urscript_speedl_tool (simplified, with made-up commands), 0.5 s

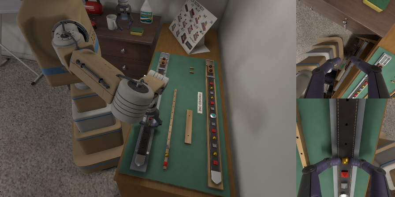R 33 730 448, 0 100 0, -98 0 21, 18, tips 0 -19 130, 0 16 130. L -127 544 1061, 0 100 0, 95 0 31, 25, tips 0 21 146, 0 -20 147. Base. Camera 757, 3 76 65, 100 -4 0

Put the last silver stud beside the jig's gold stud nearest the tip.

right: speedl(in_tool([0.001, -0.001, -0.010, 0.00, 0.00, 0.00]), a=5)
right: rq_move(207)
right: set_thumb([0.000, 0.000, 0.000])
right: set_index([0.000, 0.003, 0.000])
left: speedl(in_tool([0.000, 0.000, 0.000, 0.00, 0.00, 0.00]), a=5)
left: rq_move(205)
left: set_thumb([0.000, 0.000, 0.000])
left: set_index([0.000, 0.000, 0.000])
set_base([0.000, 0.000, 0.000])
